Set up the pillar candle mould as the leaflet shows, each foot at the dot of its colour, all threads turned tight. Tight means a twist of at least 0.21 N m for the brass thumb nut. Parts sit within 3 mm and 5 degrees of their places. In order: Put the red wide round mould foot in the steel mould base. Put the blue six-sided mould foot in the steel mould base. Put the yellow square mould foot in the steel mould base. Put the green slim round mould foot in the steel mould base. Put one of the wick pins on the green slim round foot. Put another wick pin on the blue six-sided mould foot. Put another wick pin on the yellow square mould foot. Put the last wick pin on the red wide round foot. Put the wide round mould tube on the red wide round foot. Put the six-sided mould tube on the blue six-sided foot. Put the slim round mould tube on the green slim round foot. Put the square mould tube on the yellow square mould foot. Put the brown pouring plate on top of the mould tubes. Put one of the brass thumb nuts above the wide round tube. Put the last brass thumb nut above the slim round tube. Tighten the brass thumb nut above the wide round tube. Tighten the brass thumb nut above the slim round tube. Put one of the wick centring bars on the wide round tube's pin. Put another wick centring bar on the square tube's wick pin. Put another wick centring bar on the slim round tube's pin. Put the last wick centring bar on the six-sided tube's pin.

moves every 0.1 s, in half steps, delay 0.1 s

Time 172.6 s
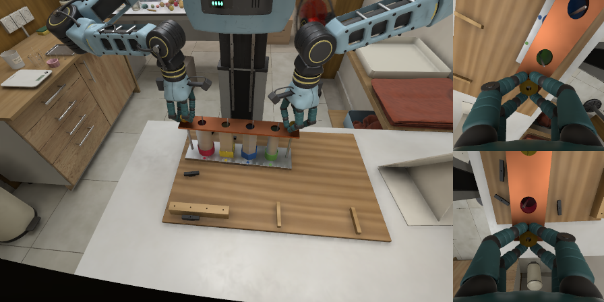C550 R466612378500600500474500403000t519491630i519508630m481510630r481491630e398561412 L544612364500600500478500597002t519509630i519491631m481492630r481509630e616534378

R500498502498634500500 L499500504502646500500
R501500504500634500500e507516505 L499500504500646500500
R500500502500634500500 L501500504500646500500
R500498502500626500500 L501500504500638500500e498490498
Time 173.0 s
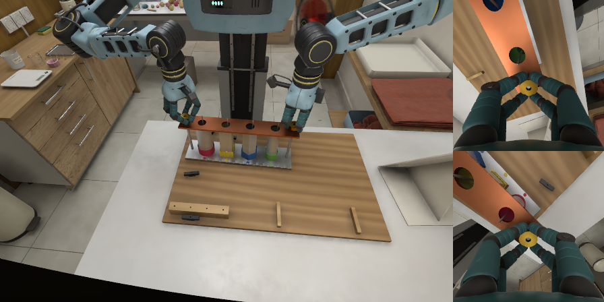C550 R466612378500600500413500451000t519492630i519508630m481510630r481491630e399565413 L544612364500600500560500580001t519509630i519491630m481492630r481509630e615533378

R500498502500588500500 L500500502500598500500
R500498502500546500500 L500498502500552500500
hold
Rt499501500i500497499m500496499r500504499
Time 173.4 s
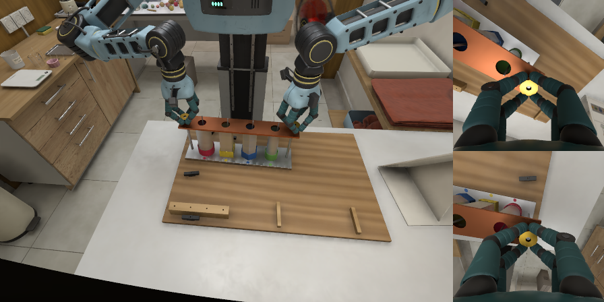C550 R466612378500600500400500498000t519492630i519508630m481510630r481491630e400567414 L544612364500600500593501537001t519509630i519491630m481492630r481509630e615532378

L501500504
hold
R500500502500494500500t499500500i500500499m500498499r500502499 L501500504500494500500t499501500i500503498m500502499r500498499
R500500502498482500500t500496500i500505500m500503500r500497499 L500500502500482500500t499505501i500497500m500496500r500503500
R500500502498442500500t500493501i500507501m500506501r500494500 L500500502500442500500t499507502i500493501m500492501r500506501
R500498502500402500500i500507501r500494500 L500498502500400500500t500506501i500493501m500492501r500506501
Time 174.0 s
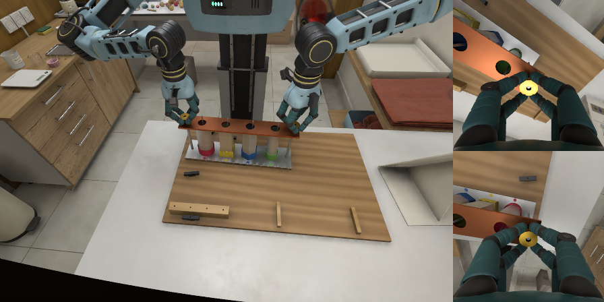C550 R466612378500600500400500495004t519490631i519510630m481511631r481490631e400567414 L544612364500600500592500540004t519510630i519490630m481491630r481510630e615532378

R498498502500372500500i500506501m500505501r500494501e492474491 L500498502500368500500t500504501i500493501m500493501r500506501e500504498
R498498502500362500500i500503500m500502500r500497500 L500498502500358500500i500497500m500497500r500503500
R498500502500358500500i500501500r500499500 L498500502500356500500
R500500502500358500500 L498500502498354500500i500501500m500501500
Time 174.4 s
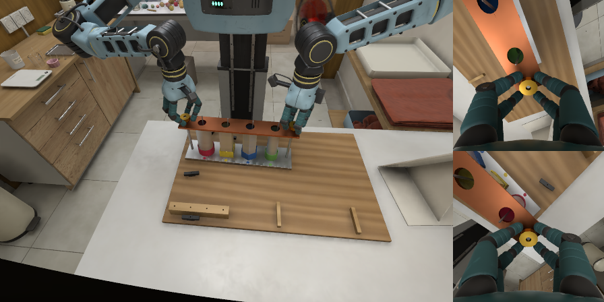C550 R466612378500600500424500435017t519484631i519517631m481516632r481484631e399564413 L544612364500600500547500588017t518516631i519483631m481483631r481516631e615533378

R500500502500358500500 L500500502498354500500e502506502
R500498502500360500500 L500498502498354500500
R500498502500360500500e495476493 L500498502500356500500
R500498502500358500500 L500498502500356500500r500499500
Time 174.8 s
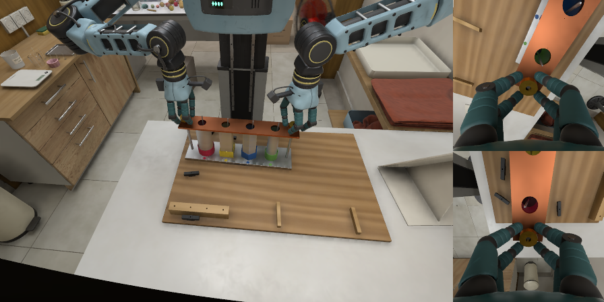C550 R466612378500600500499500400017t519484631i519517631m481516631r481483631e398561411 L544612364500600500462500593017t518517632i519484631m481484631r481517631e616534378

R498500502500358500500 L500500502500356500500
R498500502502358500500 L500500502498356500500
R498498502500358500500 L500500502498356500500e500506500
R500500502500358500500 L499500504500354500500
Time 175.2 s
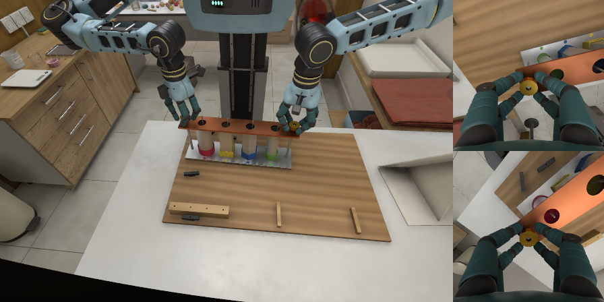C550 R466612378500600500574500433017t519484631i519517631m481516631r481483631e397557410 L544612364500600500405500532016t518517632i519484631m481484631r481516631e616536379

R500500502500358500500 L498498502500354500500
R500500502500360500500e502480489 L500498502500354500500
R500498502500360500500 L500498502500356500500
R500498502500358500500 L500500502500356500500e500504500
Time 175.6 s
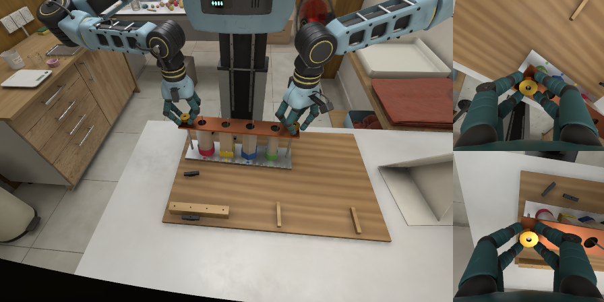C550 R466612378500600500599500511017t519484631i519517631m481516631r481483631e397555409 L544612364500600500415500448016t518517632i519484631m481484631r481516631e616537379

R501498504500358500500 L500500502500356500500
R500498502500358500500 L498500502500356498500
R500500502500358500500 L498498502500354500500
R500500502500358500500e501482492 L498500502500354500500e498504502
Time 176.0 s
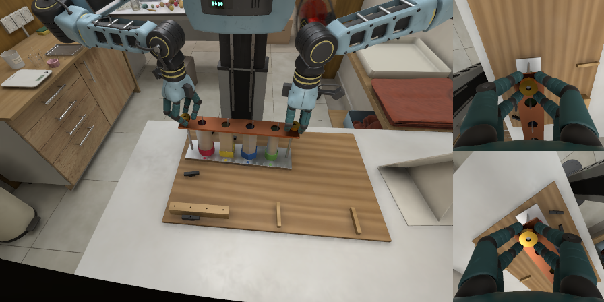C550 R466612378500600500557500582017t519484631i519517631m481516631r481483631e396552408 L544612364500600500484500401016t518517632i519484631m481484631r481516631e617538379

R500500502500358500500 L500500502498354500500
R500498502500358500500t500506500i500495500m500495500r500505500 L500500502500356500500t500494500i500505500m500505500r500496501
R498498502500360500500 L501498504500356500500
R498498502498368500500i500495500m500495500r500505500 L500498502500364500500i500505500m500505500r500495500e500504500
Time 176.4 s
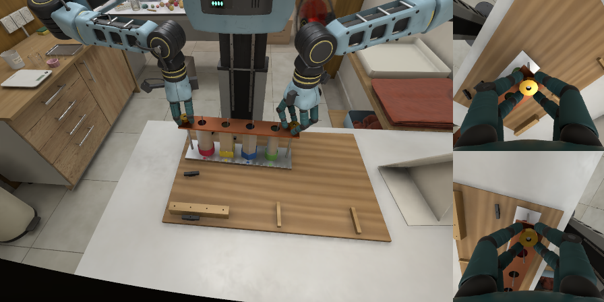C550 R466612378500600501476499597015t519485631i519516631m481516631r481484631e397549407 L544612364500600500565500424015t518516632i519485631m481485631r481515631e617539380

R498500502500412500500t500503499i500497499m500497499r500503499 L500500502500410500500t500496498i500505498m500505498r500495498
R500500502500468500500t500505498i500493497m500493497r500507497 L500500502500468500500t500494497i500509496m500509496r500491496
R500500502500542498500i500493497m500493497r500507497 L498500502500542500500i500507497m500508497r500494497
R500498502498598500500t500505498i500493497m500493497r500508497 L498498502500596500500i500507497r500493497
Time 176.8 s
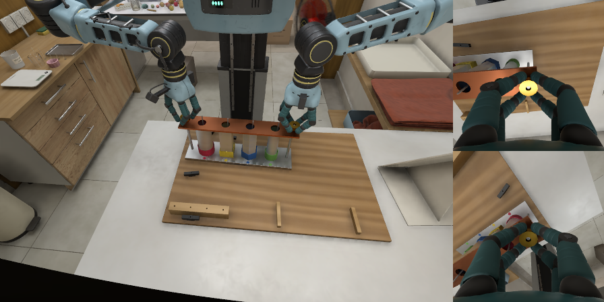C550 R466612378499600500427499568004t519491631i519511630m481511631r481489631e397548407 L544612364500600500597500474004t519510631i519490630m481489631r481511631e617540380

R498498502498632500500r500506498e499508504 L500498502500630500500
R498498502500642500500 L500498502500642500500m500506498
R500498502500644500500 L500498502500646500500e497490496
R500498502500644500500m500493498 L498498502500646500500
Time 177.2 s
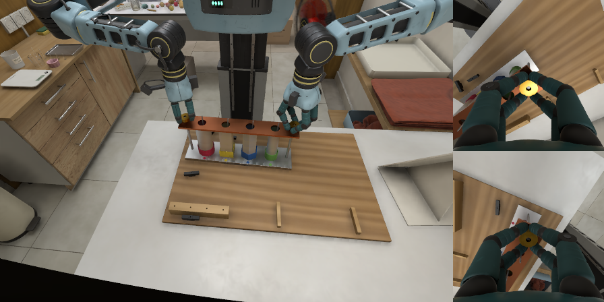C550 R466612378500600500484500599000t519492630i519509630m481509630r481491630e396549408 L544612364500600500561500421000t519508630i519492630m481491630r481510630e617539380

R500498502500646500500 L500498502500646500500
R500498502500646500500 L500498502500644500500e495488495
R500498502500646500500 L500498502500644500500
R500500502500644500500t499503499i500496499m500495498 L498498502500646500500
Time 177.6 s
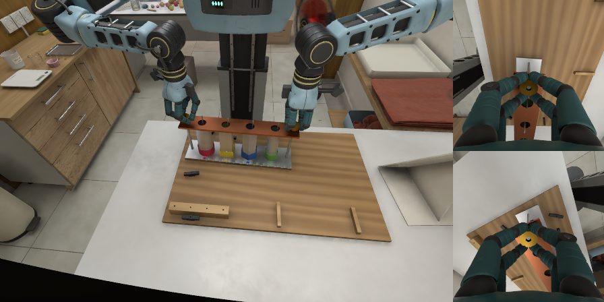C550 R466612378500600500565500576000t519492630i519509630m481509630r481491630e397552408 L544612364500600501479500402000t519508630i519492630m481492630r481509630e617538379

R498498502500644500500t499502499m500496498r500504499e503512504 L498498502500646500500
R498498502500644500500i500497499r500503499 L498498502500646500500
R498498502500646500500m500497498 L498498502500644500500
R498500502500646500500t500502499i500498499m500497499r500502499e501510504 L498498502500644500500e497490496
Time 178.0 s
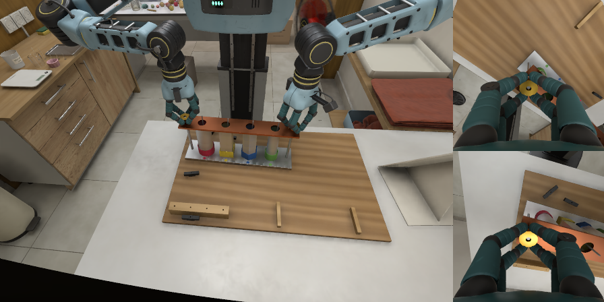C550 R466612378500600500600500500001t519492630i519509630m481509630r481491630e397555409 L544612364500600501412500453000t519508630i519492630m481492630r481509630e616537379

R500500502500646500500 L498498502500644500500
R500500502500644500500i500497499m500496499r500503499 L498498502500646500500
R498498502500644500500t499503499m500495498r500504498 L498498502500646500500
R498498502500644500500i500496499m500494498r500505498e501514506 L500498502500646500500e498490498
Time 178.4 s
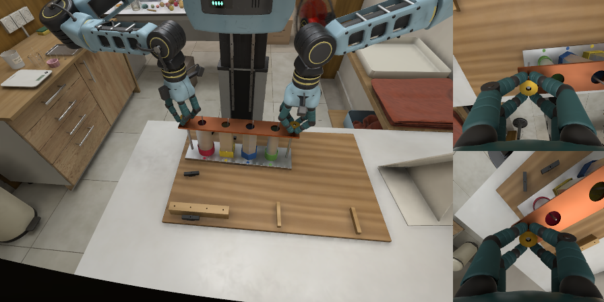C550 R466612378500600500565500424001t519492630i519509630m481510631r481490630e397557410 L544612364501600500407500537000t519508630i519492630m481491630r481509630e616536378

R498500502500646500500m500495498 L501498504500644500500
R498500502498646500500t500503499r500504498 L499498504500644500500
R498500502498646500500 L499498504502644500500
R499498504498644500500i500498499m500497499r500503499 L500498502502646500500e495488497
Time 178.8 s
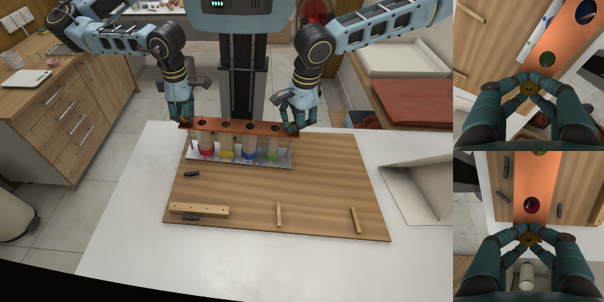C550 R466612377500600500484500401001t519491630i519508630m481509630r481491630e398560411 L544612364500600500468501595000t519508630i519492630m481492630r481509630e615534378

R500498502500644500500t499502499i500499499r500502499 L500498502502646500500
R501498504500644500500m500498499 L500498502500646500500
R500500502500646500500 L501498504500644500500
R500500502500638500500m500497499 L501498504500636500500
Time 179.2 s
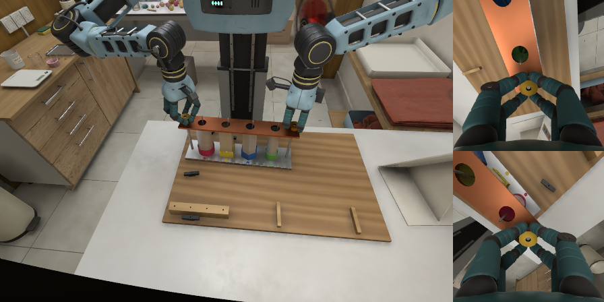C550 R466612378500600500414500448002t519491630i519509630m481509631r481490630e399564413 L544612364500600500552500585000t519508630i519492630m481492630r481509630e615533378

R500500502500598500500t500504499i500496499m500495498r500505499 L500498502500596500500
Ri500495498m500493497r500506498 L500498502500552500500
Rt500504498
Rt500503499m500495498r500504498
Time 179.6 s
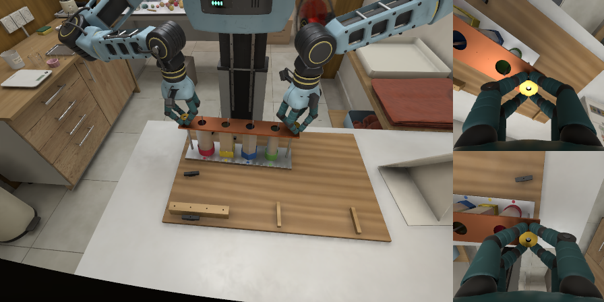C550 R466612378500600500400500510000t519492630i519509630m481509630r481491630e400568414 L544612364500600500592500538000t519508630i519492630m481492630r481509630e615533378

Rt500502499i500498499m500497499r500503499
Rt500501499i500499499m500498499r500502499 L500498502500498500500i500505498
R500498502500494500500t500501500i500499500m500499500r500501500 L500498502500494500500t499500500i500502499m500502498r500497499
R500498502500482500500t500499500i500501500m500501500r500499500 L500498502500482500500t499505501i500497500m500497500r500503500e495492497
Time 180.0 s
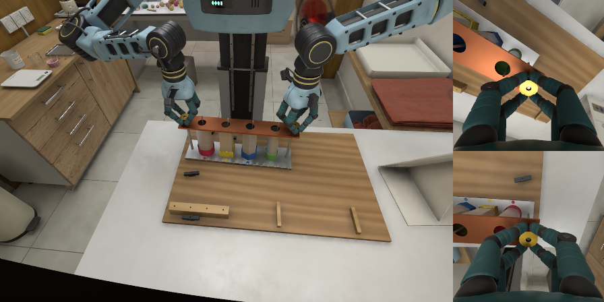C550 R466612378500600500401500510001t519492630i519509630m481510630r481491630e400568414 L544612364500600500593500537000t519508630i519492630m481492630r481509630e615533378

R500498502500442500500t500497500i500503500m500503500r500497500 L500498502500442500500t499508501i500493501m500493501r500507501
R498500502498400500500t500495500i500504500m500505500r500495500 L500498502500400500500i500493501m500493501r500507501
R498500502498370500500 L500498502500368500500t500505500i500493501m500494500r500506501
R498500502500360500500i500502500e490474490 L500500502500358500500t500502500m500497500
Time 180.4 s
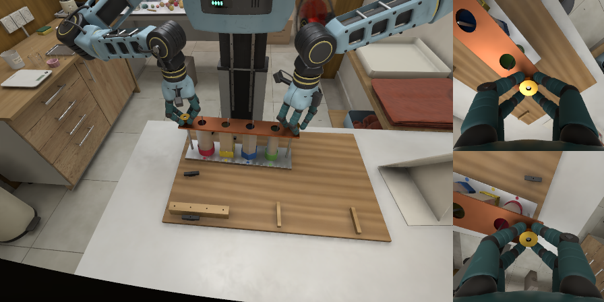C550 R466612378500600500404500472009t519488630i519513630m481513631r481487631e400567414 L544612364500600500572500569014t518515631i519486631m481485631r481515631e615532378

R500498502500356500500t500498500m500501500 L500500502500356500500i500499500m500499500r500501500e500506500
R500498502500356500500t499498500i500501500m500501500 L500500502500356500500
R500498502500356500500i500502500r500499500 L500498502498354500500i500501500
R500498502500356500500t499498500m500501500 L499498504498354500500
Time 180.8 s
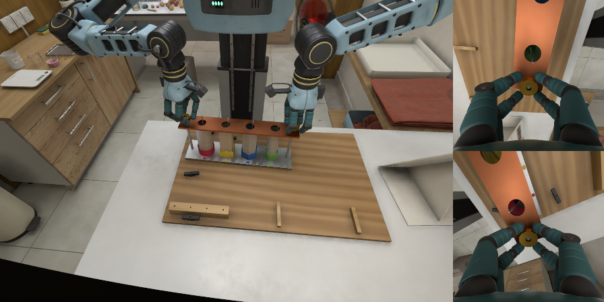C550 R466612378500600499458499409013t519485630i519514630m481515631r481485631e398562412 L544612364500600501495500600017t518517631i519483631m481483631r481517631e615534378

R500500502502356500500 L499498504498354500500e500504500
R498498502500356500500 L499500504500356500500
R498500502500356500500 L500500502500356500500
R498500502500354500500 L500500502500356500500
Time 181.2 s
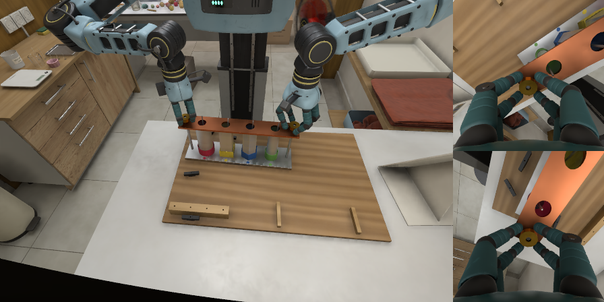C550 R466612378500600500542500409016t518484630i519516630m481516631r481484631e398559411 L544612365500600500420500560017t518517631i519484631m481483631r481517631e616535378

R500500502500354500500 L500500502500356500500e500506500
R500498502500356500500e498478490 L500498502498356500500
R500498502500356500500 L500498502498354500500
R500498502500356500500 L500498502500354500500
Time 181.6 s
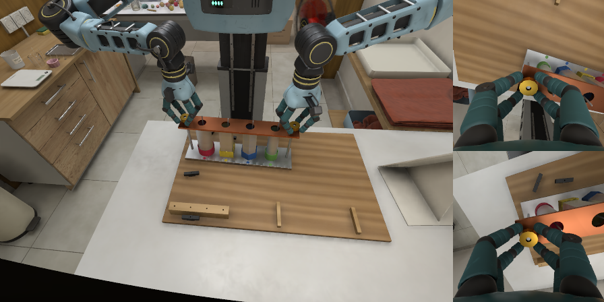C550 R466612378500600500596500473016t518484630i519516630m481516631r481484631e397556410 L544612364500600500402500478017t518517631i519484631m481483631r481517631e616536379

R500500502502356500500 L500500502500354500500
R500498502500356500500 L500500502500356500500e496508499
R500500502500356500500 L498500502500356500500
R500498502500354500500e502480489 L498498502500356500500
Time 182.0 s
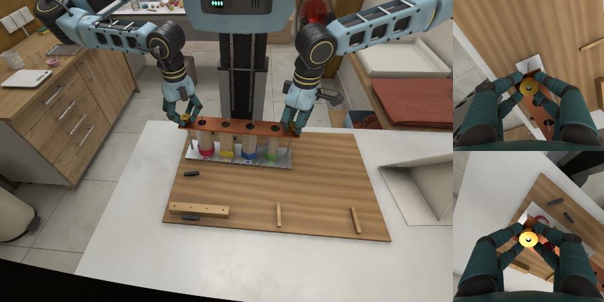C550 R466612378500600500583499556016t518484630i519516630m481516631r481484631e397553409 L544612364500600500454500411017t518517631i519484631m481483631r481517631e617538379

R500498502500354500500 L498498502500356500500
R498498502500356500500 L500500502500356500500
R498500502498356500500 L500500502500354500500e500504500
R500500502498356500500t500503500i500496500m500496500r500504500 L500500502500354500500t500496500i500505500m500505500r500495500
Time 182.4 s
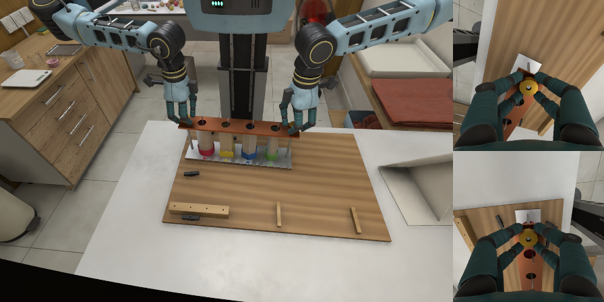C550 R466612378500600501511499599016t518484630i519516630m481516631r481484631e397550408 L544612364500600500537500407017t518517631i519484631m481483631r481517631e617539380

R500500502500356500500 L500498502500354500500
R500498502500364500500t500503500m500496500 L500500502500364500500t500496500m500505500
R498498502500410500500t500504500i500497500m500497500r500503500 L500500502500410500500i500501500m500502500
R498498502500468500500t501500500i500499500m500499500r500501500 L500500502500468500500t500498499i500504498m500505498r500496498
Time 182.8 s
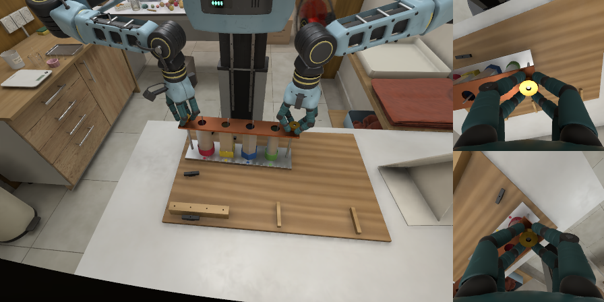C550 R466612378499600500434499575010t518487630i519512631m481512631r481488631e397548407 L544612364500600500594500466009t518513631i519488631m481488631r481512631e617540380

R498500502500542500500t500502499i500495498m500494498r500506498 L498498502500542500500t500496498i500507497m500507497r500493497e495492495
R500500502500596500500t500502499i500495498e498508502 L498498502500598500500t500498499i500505498m500506498r500495498
R500500502500630500500t500503499i500495498r500506498 L498498502500632500500t500498500i500505499
R500498502500642500500i500496499m500495498r500505498 L500498502500642500500i500505498m500505498r500495498
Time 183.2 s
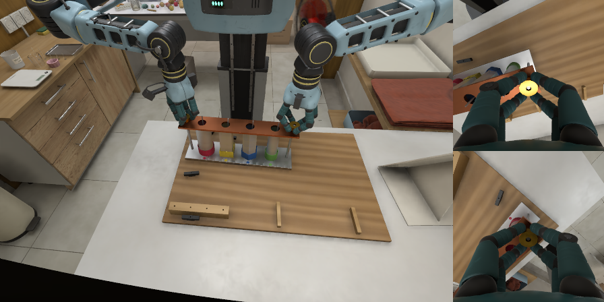C550 R466612378500600500454499589005t519489630i519510630m481510630r481490630e397548407 L544612364500600500583500443005t519511630i519490630m481491630r481510630e617540380

R498500502500646500500t500503499i500495499m500494498r500505498 L500498502500644500500t500497499i500506498m500505498r500494498
R498498502498646500500i500495498r500505498e501510504 L500498502500644500500m500505498
R498500502500646500500 L500498502500646500500r500494498
R498498502500644500500 L500498502500646500500e495488495
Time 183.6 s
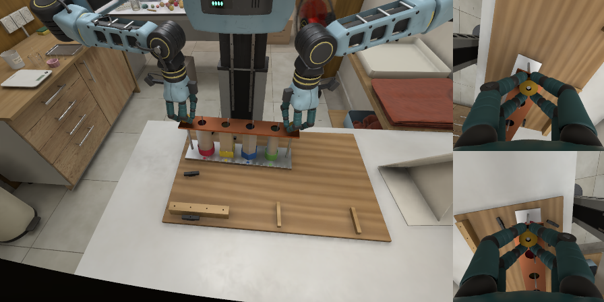C550 R466612378500600500538500592003t519490630i519508630m481509630r481491630e396551408 L544612364500600500511500401003t519510630i519491630m481491630r481510630e617539379

R498500502500644500500 L500498502500646500500
R498498502500644502500 L500498502500644500500
R498500502500646500500 L498498502500644500500
R498498502500646500500 L498498502500644500500e497490494
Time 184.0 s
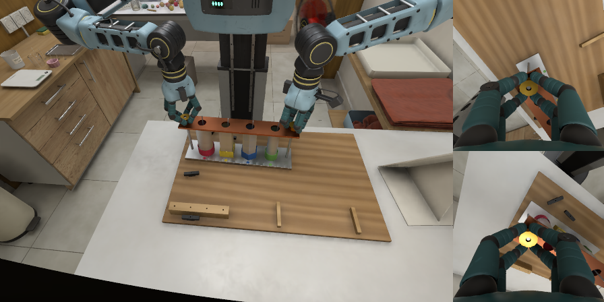C550 R466612378500600500595500531002t519490630i519508629m481509630r481491630e397553409 L544612364500600501431500427003t519510630i519491630m481491630r481510630e616537379

R498500502500646500500 L498498502500646500500
R498500502500644500500e503512504 L498498502500646500500
R498498502500644500500 L498498502500646500500
R498498502500644500500 L498498502500644500500
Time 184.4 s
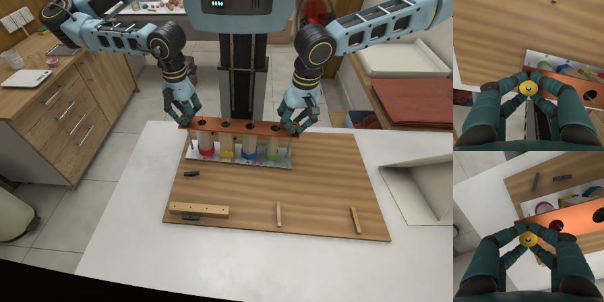C550 R466612378500600500585500448002t519490630i519508629m481509630r481491630e397557410 L544612364500600501400500506003t519510630i519491630m481491630r481510630e616536378

R498498502500646500500e505512503 L498498502500644500500e498490498
R498500502500646500500 L498498502500644500500
R499498504498646500500 L498498502500646500500
R501500504498644500500 L498498502500646500500
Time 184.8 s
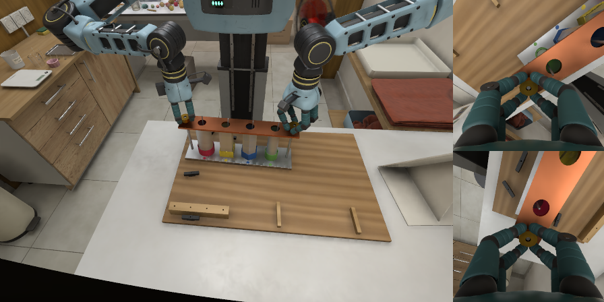C550 R466612377500600500515500401002t519490630i519508629m481508630r481491630e397559411 L544612364501600500439500580003t519510630i519491630m481491630r481510630e615535378

R501498504498644500500 L498498502500646500500e498490498
R500500502500644500500m500494498r500506498 L501498504502644500500
R500498502500646500500 L501498504502644500500
R500498502500646500500 L501500504502644500500
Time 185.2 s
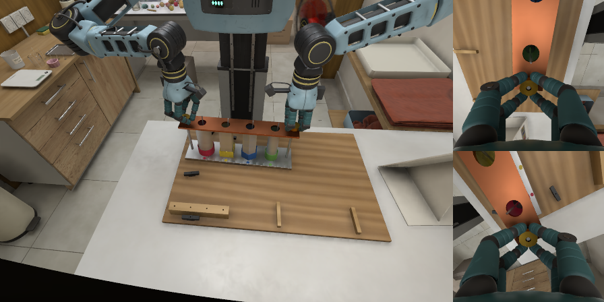C550 R466612378500600500434500425002t519490630i519508629m481508630r481491630e398563412 L544612364500600500522500598003t519510630i519491630m481491630r481510630e615534378

R500498502498646500500t500503500 L500500502500646500500e495488497
R500500502498636500500t500503499 L500498502500638500500
R500500502498596500500i500495498 L498498502500598500500
R500500502500550500500
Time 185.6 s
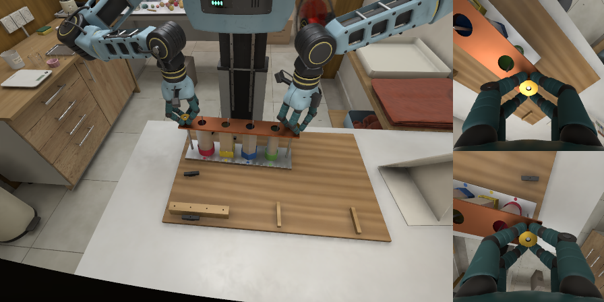C550 R466612378500600500400500499002t519490630i519508629m481508630r481491630e400567414 L544613364500600500587500549003t519510630i519491630m481491630r481510630e615532378

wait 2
Li500504498m500504498r500496498
Lt500499500m500503499
R500498502500494500500t499500500i500498499m500497498r500503498 Li500503499m500502499r500497499
R500498502498482500500t500496501i500504501m500503500r500497500 Lt500499500
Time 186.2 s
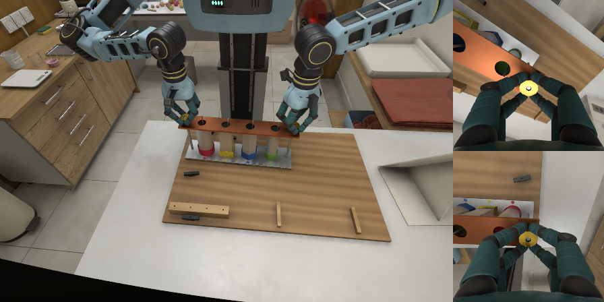C550 R466613378500600500401500512002t519491630i519508629m481508630r481492630e400568415 L544613364500600500593500537003t519510630i519491630m481491630r481510630e615532377

R500498502498442500500t500494502i500507502m500507501r500493501e494484491 L501498504500496500500t500501500i500501499m500500499r500499499
R500500502500400500500t500494501i500507501m500508501r500493501 L501498504500482500500t500504500i500496500m500496500r500503500
R498500502500370500500t500495501i500507501m500508501r500493501 L500498502500442500500t500506501i500494501m500494501r500506501
R498500502500358500500t500498500i500503500m500505500r500497500 L500498502500402500500i500494501m500494501r500506501
